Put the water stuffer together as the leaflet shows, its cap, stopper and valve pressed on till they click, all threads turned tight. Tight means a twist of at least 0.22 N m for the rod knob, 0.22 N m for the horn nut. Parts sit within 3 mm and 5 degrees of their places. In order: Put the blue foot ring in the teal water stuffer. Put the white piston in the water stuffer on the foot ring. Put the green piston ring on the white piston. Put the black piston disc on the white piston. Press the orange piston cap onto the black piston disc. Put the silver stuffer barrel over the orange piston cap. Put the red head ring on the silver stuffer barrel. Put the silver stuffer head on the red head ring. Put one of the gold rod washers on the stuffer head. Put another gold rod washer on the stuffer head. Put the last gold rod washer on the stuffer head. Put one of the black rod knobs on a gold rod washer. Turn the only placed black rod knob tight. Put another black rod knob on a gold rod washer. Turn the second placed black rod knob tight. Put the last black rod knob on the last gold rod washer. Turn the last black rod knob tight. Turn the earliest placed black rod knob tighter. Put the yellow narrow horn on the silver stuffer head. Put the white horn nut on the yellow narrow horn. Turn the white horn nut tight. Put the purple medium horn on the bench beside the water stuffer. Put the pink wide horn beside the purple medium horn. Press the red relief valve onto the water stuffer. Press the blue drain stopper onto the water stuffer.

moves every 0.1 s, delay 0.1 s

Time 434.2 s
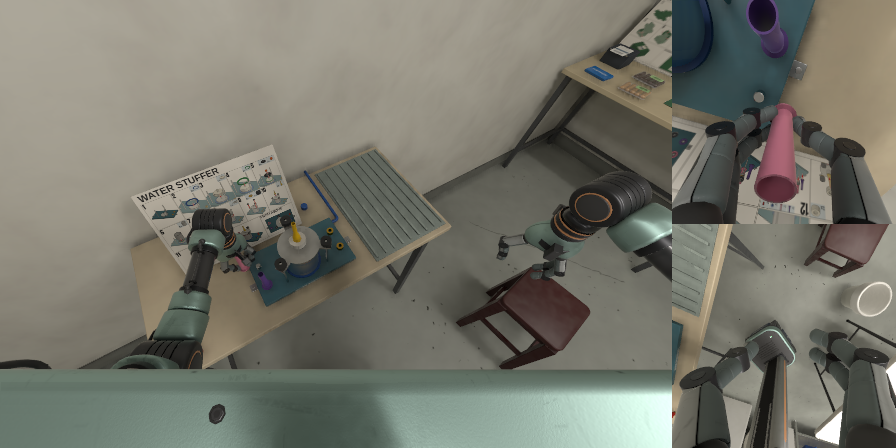C557 R602637314500600500587500451056t500463645i512536646m488536646e631580240 L426690339500600500431500427013t500516645i512485647m488486647e428623258 E500557

L508500513
L504506505
L500509500
L499507500501500500500
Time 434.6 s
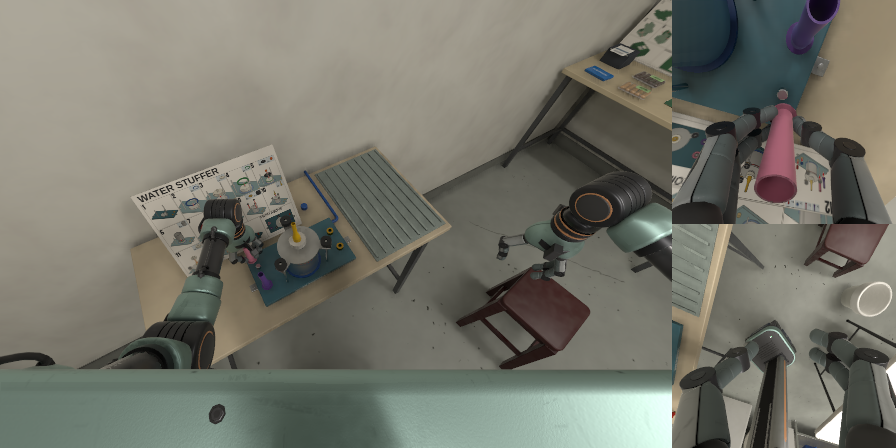C557 R602637314500600500587500451056t500463645i512536646m488536646e631580240 L430691344500600499430500429013t500516645i512485647m488486647e433621265 E500557

L499504499
L499502499
hold
L499500499
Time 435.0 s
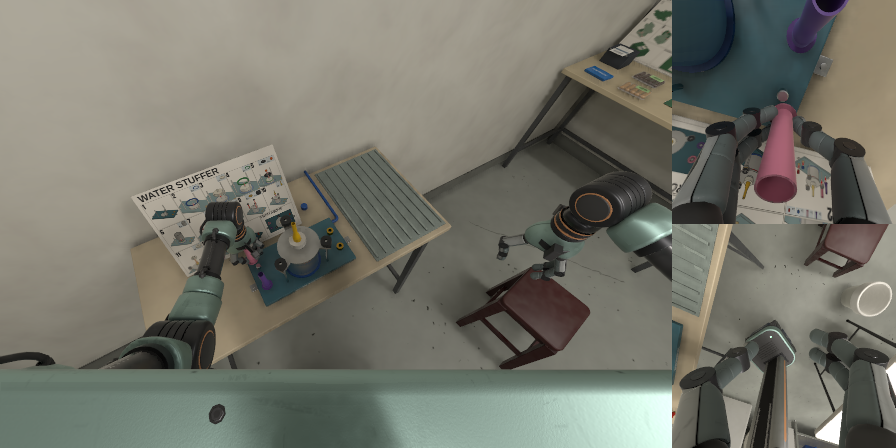C557 R602637314500600500587500451056t500463645i512536646m488536646e631580240 L430693344500600500430500429013t500516645i512485647m488486647e433621266 E500557

L499500499
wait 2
L500499499
L501500498
L503500496500500499500
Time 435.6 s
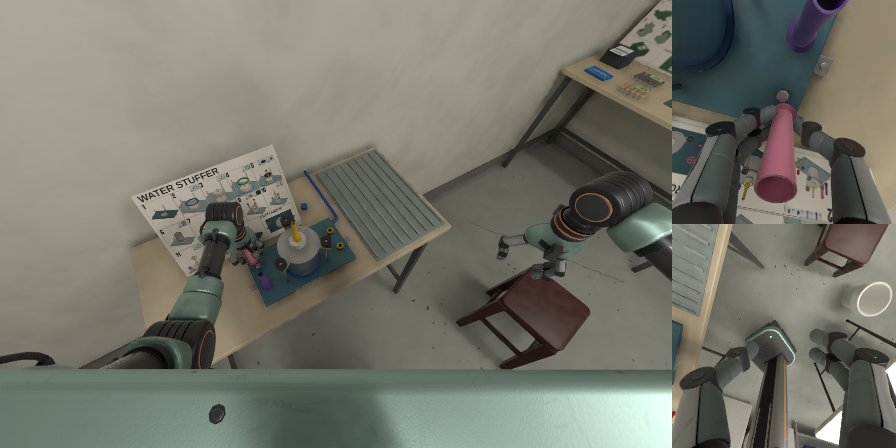C557 R602637314500600500587500451056t500463645i512536646m488536646e631580240 L430693344500600500430500429013t500516645i512485647m488486647e433621266 E500557

L504500495t500489496i500511496
L504500495500500498500
L503501495
L503501495501500499500
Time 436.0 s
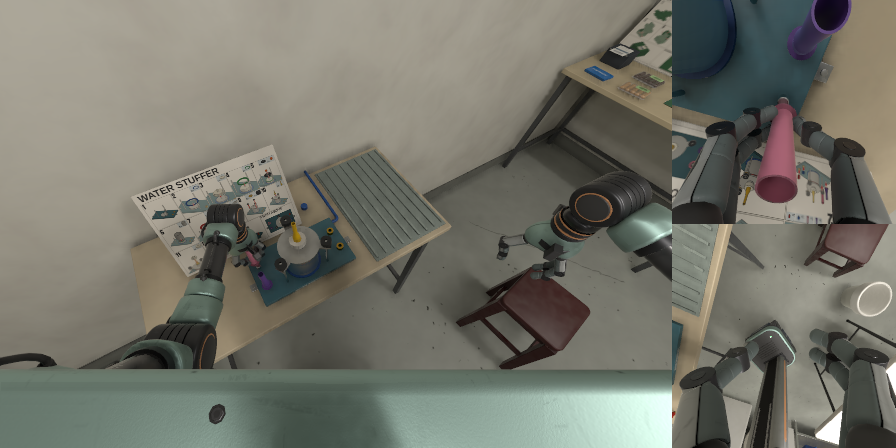C557 R602637314500600500587500451056t500463645i512536646m488536646e631580240 L432694343502600500430501429013t500516645i512485647m488486647e433621264 E500557

L504500495501500499500
L504500495500500498500
L503502496
L501504498
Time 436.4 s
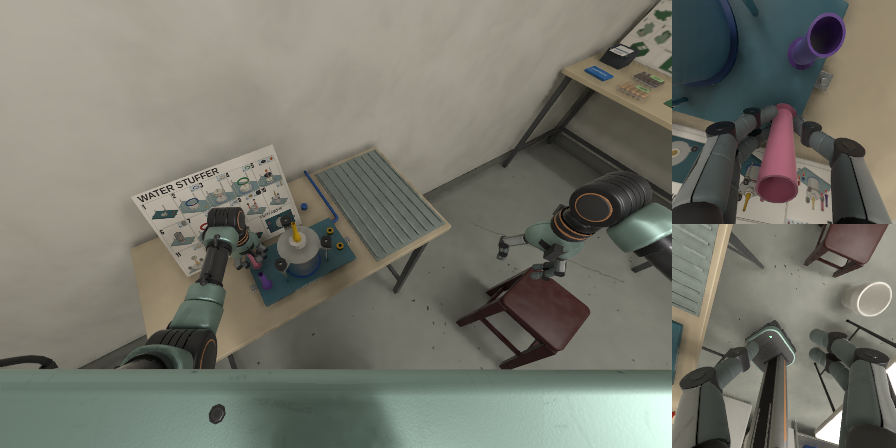C557 R602637314500600500587500451056t500463645i512536646m488536646e631580240 L434694341504600500430503429013t500516645i512485647m488486647e434622262 E500557

L500505498
L500505499
L500505499
L499504499
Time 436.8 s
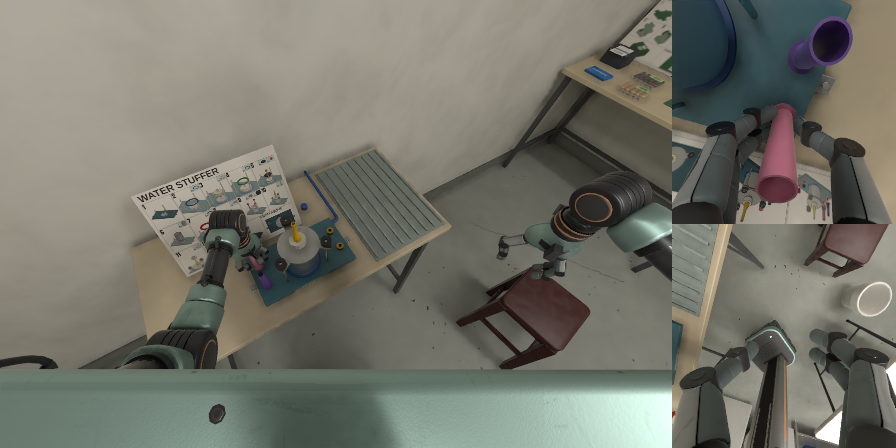C557 R602637314500600500587500451056t500463645i512536646m488536646e631580240 L434697340504600500430503429013t500516645i512485647m488486647e434622262 E500557

L499505499
L499505499
L499504499
L499503499
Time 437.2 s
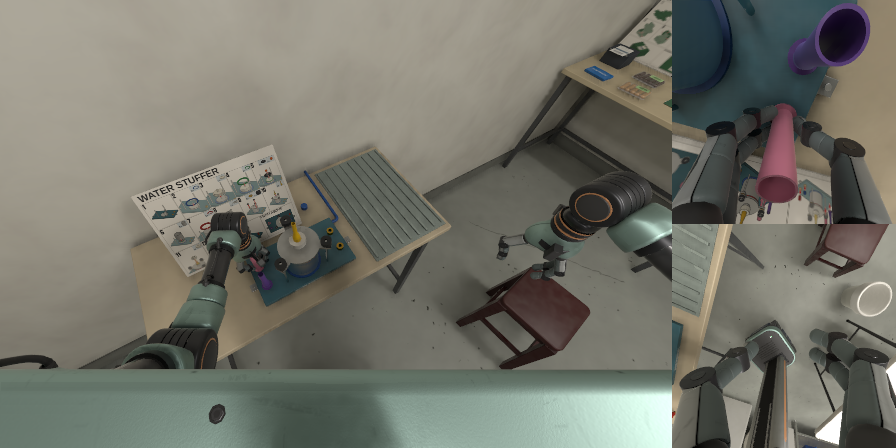C557 R602637314500600500587500451056t500463645i512536646m488536646e631580240 L434699340504600500430503429013t500516645i512485647m488486647e434622263 E500557

L499502499
hold
hold
Lt500494498i500506498m500505498
Lt500499500i500501500m500501500
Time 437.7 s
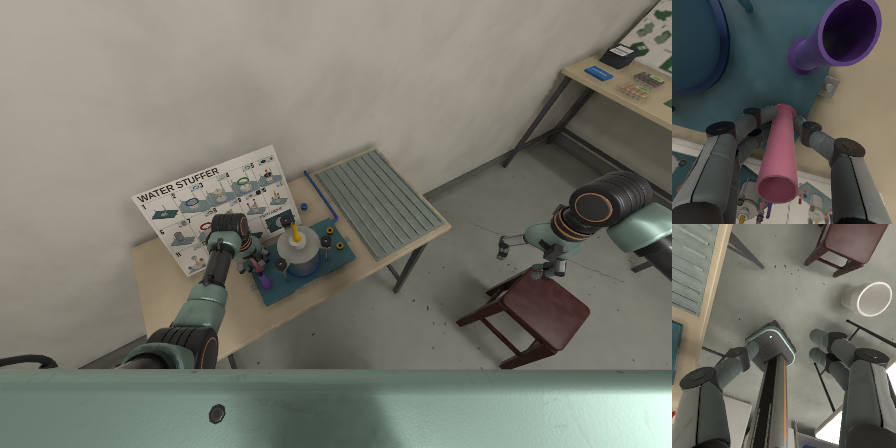C557 R602637314500600500587500451056t500463645i512536646m488536646e631580240 L434700341504600500430503429014t500516646i512485647m488486647e434622263 E500557

L499499499t500501500i500499500m500499500
L499496499t500502500i500497500m500497500
L499483499t500503500i500496500m500496500
L500467500501500501500t500506500i500493500m500493500
L500455499t500505500
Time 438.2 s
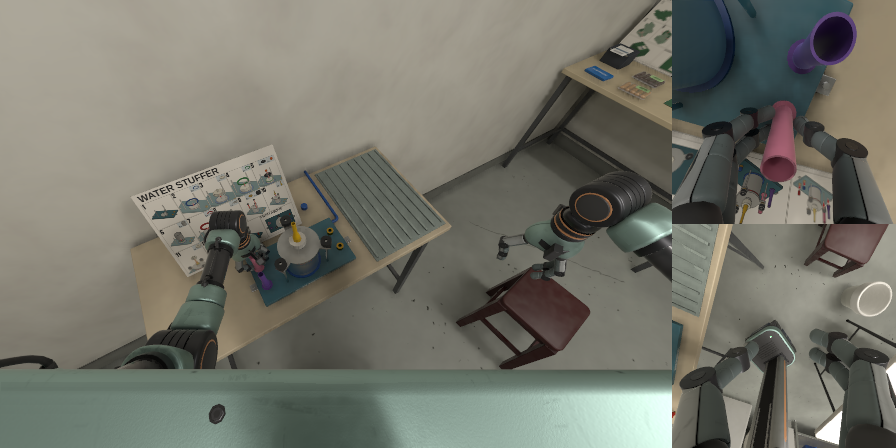C557 R602637314500600500587500451056t500463645i512536646m488536646e631580240 L434695340504600501430503429021t500520646i512482647m488482647e434622262 E500557

L499450497499500501500i500497500
L496449493499499502500
L492454485499497502500
L484471471499494501500
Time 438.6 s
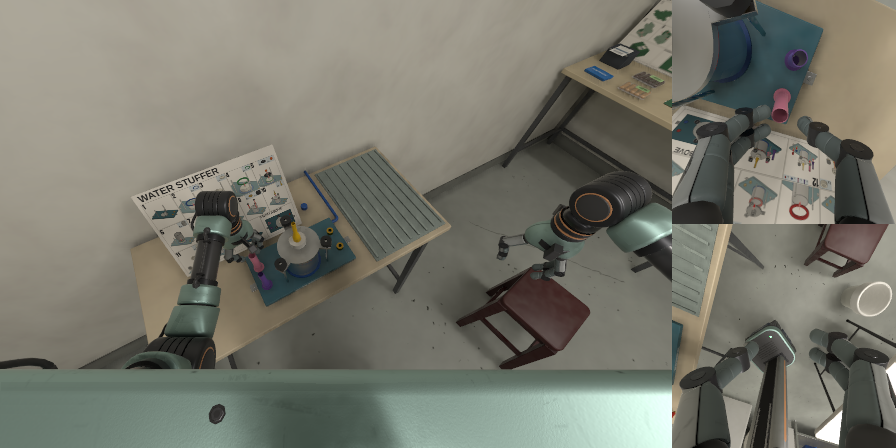C557 R602637314500600500587500451056t500463645i512536646m488536646e631580240 L433674339501600501431501428029t500524646i512477647m488478647e433623259 E500557

L478491459499492501500
L475506453499491500500
L475514452499491500500
L476517455500491500500
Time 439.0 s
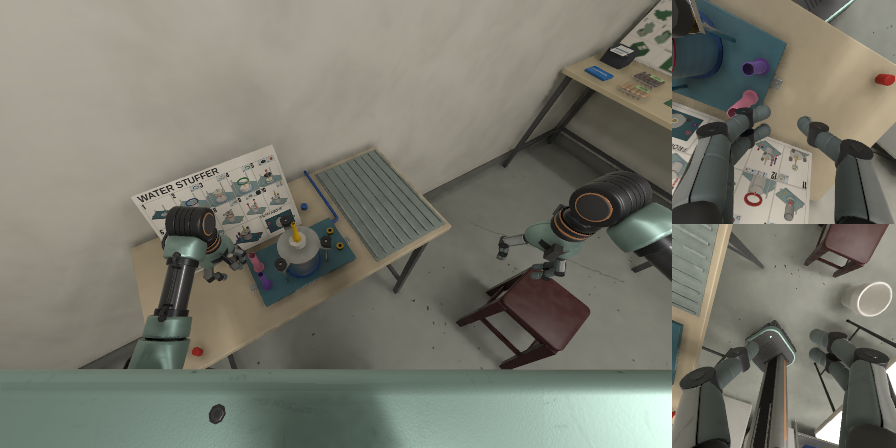C557 R602637314500600500587500451056t500463645i512536646m488536646e631580240 L424671321500600500440500420029t500524646i512477647m488477647e423624245 E500557

L476518455500491500500
L476518455500492500500
L476518454500492500500
L477517455500491499500
